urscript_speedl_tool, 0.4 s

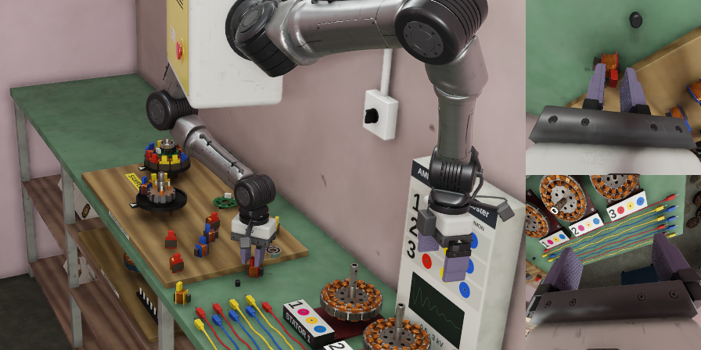R 337 758 1324, 0 100 0, 24 0 -97, 94. L 13 1046 1803, 0 100 0, -93 0 36, 22. Base. Camera 1893, 1 42 91, 100 -4 0

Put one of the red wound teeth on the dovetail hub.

speedl(in_tool([0.000, 0.000, 0.000, 0.00, 0.00, 0.00]), a=5) # right
rq_move(0) # right
speedl(in_tool([0.000, 0.000, 0.001, 0.00, 0.00, 0.00]), a=5) # left
rq_move(254) # left
set_base([0.000, 0.000, 0.000])
